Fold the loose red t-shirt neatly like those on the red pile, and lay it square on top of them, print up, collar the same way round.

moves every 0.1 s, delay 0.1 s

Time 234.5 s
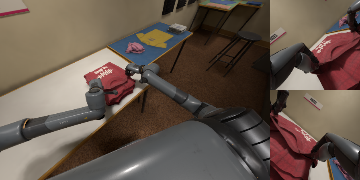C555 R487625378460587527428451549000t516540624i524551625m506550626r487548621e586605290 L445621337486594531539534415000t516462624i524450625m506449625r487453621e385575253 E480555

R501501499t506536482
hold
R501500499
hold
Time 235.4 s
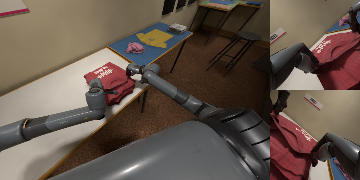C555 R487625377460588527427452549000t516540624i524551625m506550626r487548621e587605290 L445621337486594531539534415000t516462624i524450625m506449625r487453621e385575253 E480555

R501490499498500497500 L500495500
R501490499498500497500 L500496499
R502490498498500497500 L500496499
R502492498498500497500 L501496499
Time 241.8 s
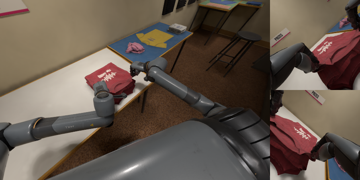C555 R498617366473594521425466556000t516541624i524551625m506551626r487548621e595601286 L456616327484594531544535417000t516462624i524450625m506449625r487453621e391580259 E480555

R503510497 L503511497
R503511497 L503511497
R502511497 L503511497
R502511497 L503511498
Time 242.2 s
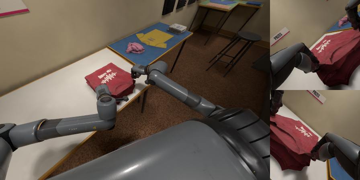C555 R499621365473594521425466556000t516541624i524551625m506551626r487548621e596601283 L457621326484594530544534417000t516462624i524450625m506449625r487453621e392582258 E480555

R502511497 L502512498
R501512498e498506493 L501512498
R500512499 L501511499
R500510499 L501510499
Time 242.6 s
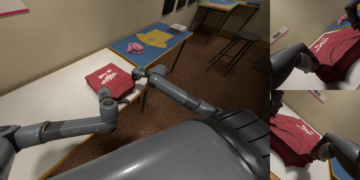C555 R499626364473594521425466556000t516541624i524551625m506551626r487548621e595603281 L458626325484594530544534417000t516462624i524450625m506449625r487453621e392584258 E480555

R500507499 L501508499
R501505499 L501505500e500498502
L500502500e499497502
hold
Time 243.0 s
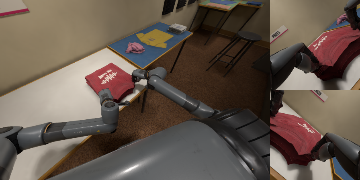C555 R500629364473594520425466556000t516541624i524551625m506551626r487548621e595604279 L458629325484594530544534417000t516462624i524450625m506449625r487453621e393585258 E480555

hold
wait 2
R500500500
R500500500500500501500t505531485i499482492m500490494r500502500 Lt505470485i499518491m500508495r500498500
Rt503512494i500499499m500503498r499507500 L501501499t503488494i500502498m500496498r499493500
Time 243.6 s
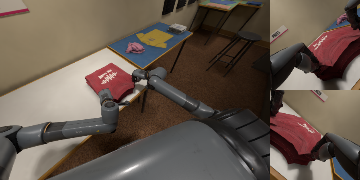C555 R500629364473594521425466556000t516541624i524551625m506551626r487548621e595604279 L458629324484594530544534417000t516462624i524450625m506449625r487453621e393584258 E480555

R501501499t501489499i501514500m500516499r498517501 L502501498t501509499i501484500m500482501r498483501
R502501498t501480500i502519500m500519499r498519500 L502501498t501517500i502479500m500479501r498481500
Rt501477501i502520499m500517500r499513500 L502500498t501521501i502480499m500483500r499487500
R501501499t500487500i501511499r499509499 L502500499t500512501i501489500m500493499r499491499
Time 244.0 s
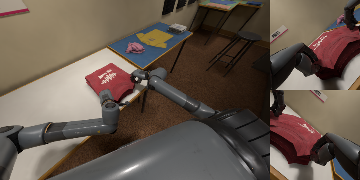C555 R500629363472594521425465556028t517525624i525569625m506569625r486567621e595604279 L459630324484594530544534417029t517475623i526431625m506429625r486433621e393585258 E480555

Rt500497500i500504500m500503500r499506500 L501501499t500504500i500497500r499494500
hold
Ri500499500 L500500500t500499500r500498500
hold
hold
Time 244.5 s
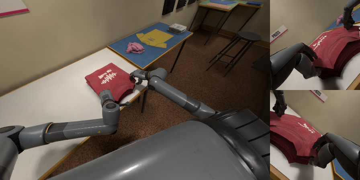C555 R500630363472594521425466556034t517521624i526572624m506572625r485572621e596604278 L459630324484594530544534417035t517479623i526428624m506427624r485428621e394585258 E480555

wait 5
R501498499 L501497498
R503495498 L501493496
R504492497 L500489494499501500500
R505489497499501499500 L497486493
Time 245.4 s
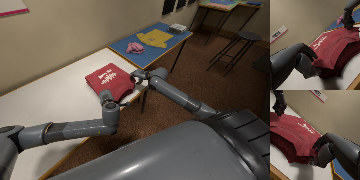C555 R501628363472594521425466556034t517521624i526572624m506572625r485572621e596603278 L460628322484594530544534417035t517479623i526428624m506427624r485428621e394585258 E480555

R506486500 L491482492499501500500
R506483503500501500500 L485481491e482485488
R506482506 L480483491499501499500e481481484
R507482508500501500500 L478487492e481481481
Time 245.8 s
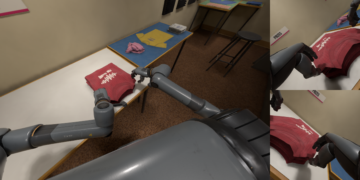C555 R504621364473594520426466558034t517521624i526572624m506572625r485572621e599600280 L454619318485595529543532416035t517479623i526428624m506427624r485428621e387579253 E480555

R508485509 L477491492499500500500e483484478
R508489509 L478493492499500500500e487496471
R508492509 L481494493498500499500e497524458
R507493509 L482496494e511547448
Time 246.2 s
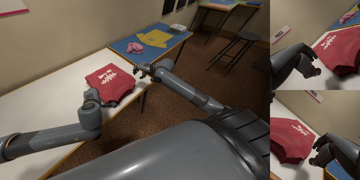C555 R507616367473594520426466558034t517521624i526572624m506572625r485572621e600598282 L445616315486595528543531415035t517479623i526428624m506427624r485428621e382576244 E480555

R506493509 L480497494499499500500e522554444
R508493511500500499500 L476498493499499500500e535555442
R510493514 L472498492498498500500e547553443
R510493516 L469498492498498500500e555546450
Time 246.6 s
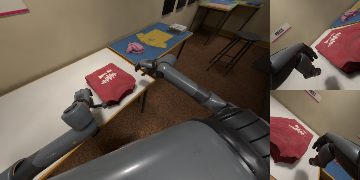C555 R510613372474594520426467558034t517521624i526572624m506572625r485572621e602595285 L437614313488596526543528414035t517479623i526428624m506427624r485428621e390597221 E480555

R511494517499500499500 L469499492499498500500e558537461
R511495517 L470500492499497500500e554528473
R510496518 L472500493498497500500e544519484
R509498517499500499500 L475500495e529511491
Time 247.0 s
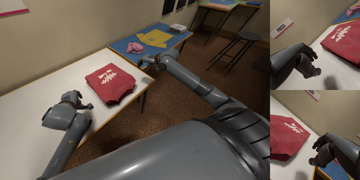C555 R515611379475595519425468558034t517521624i526572624m506572625r485572621e602591289 L424613310487596524546527415035t517479623i526428624m506427624r485428621e413613203 E480555

R508499514 L478501496499498500500e515505495
R505499510 L484500497e505501497
R503499507 L490499498
hold
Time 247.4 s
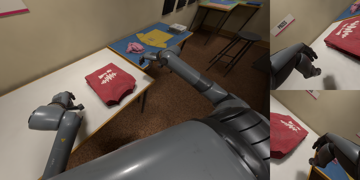C555 R518610385476595518425469559034t517521624i526572624m506572625r485572621e602589293 L415612309487597522548526416035t517479623i526428624m506427624r485428621e421616200 E480555

L499500500
hold
R500500500 L500500500500500499500
hold
hold
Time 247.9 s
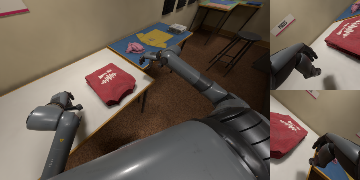C555 R518610385476595519425469559034t517521624i526572624m506572625r485572621e601589293 L415613309487597522548526416035t517479623i526428624m506427624r485428621e421616200 E480555

R501498500t500497500i500503500m500503500r500503500 L499499500t500504500i500496500m500496500r500496500e506503502
R503497499t500491500i501509500m500509500r499508500 L497498499t500510500i501490500m500491500r499490500e515506504
R505495499t500486500i501514500m500514500r499512500 L494496498t500515500i501486500m500486500r499487500e527510507
R506492499t500483500i502516500m500516500r499514500 L491495497t500517500i502483500m500483500r499485500e537511511
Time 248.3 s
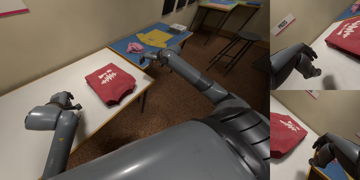C555 R519609385476595519425469559041t517518624i526575625m506576625r485576621e602588293 L414612309488597522548526416042t517483623i526424625m506423624r485423621e425617200 E480555

R507491499t500485500i501515500m500514500r499515500 L490494497499500500500t500514500i501487500m500486500r499486500e541511516
R508491499i501509500m500509500 L490494497i501492500e541509520
R508491499 L490493497e538506522
R507491499 L490494497500500500500e533503522
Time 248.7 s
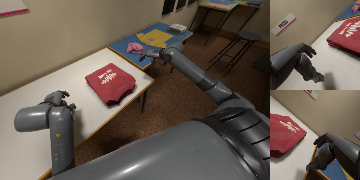C555 R522606384476595519425469558077t517500624i528594625m506593625r483593622e604586292 L409609308487597522548525416078t517500624i528406625m506406624r483406621e441622207 E480555

R507490499 L489494497e528501523
R507491499 L489494497e523499523
R507491500 L490493498500500500500e518498522
R506492499 L491494498e513497519
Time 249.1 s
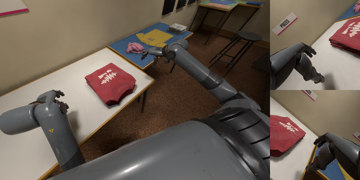C555 R525601384476595519425469558080t517499624i528594625m506595625r483595621e606584291 L404605306487597522548526416080t517502623i528405625m506405624r483405621e456622219 E480555

R505494499 L493496498e508498514
R503496499 L495497499500500500500e503499509
Le500499505
hold
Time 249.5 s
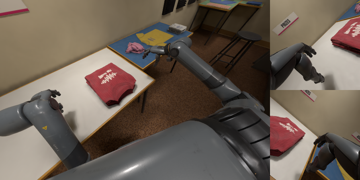C555 R527599384476595519425469558080t517499624i528594625m506595625r483595621e607583291 L401604306487597523548526416080t517502623i528405625m506405624r483405621e458622223 E480555

hold
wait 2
L500500499
hold
hold
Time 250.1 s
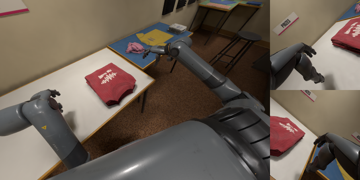C555 R527599384476595519425469558080t517499624i528594625m506595625r483595621e607583291 L401604306487597522548526416080t517502623i528405625m506405624r483405621e458622223 E480555

hold
hold
hold
hold
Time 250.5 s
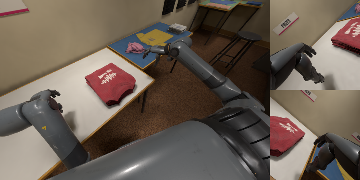C555 R527599384476595519425469558080t517499624i528594625m506595625r483595621e607583291 L401604306487597522548526416080t517502623i528405625m506405624r483405621e458622223 E480555

hold
hold
hold
hold
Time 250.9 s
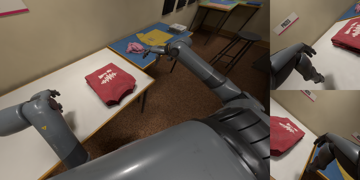C555 R527599384476595519425469558080t517499624i528594625m506595625r483595621e607583291 L401604306487597522548526416080t517502623i528405625m506405624r483405621e458622223 E480555

done
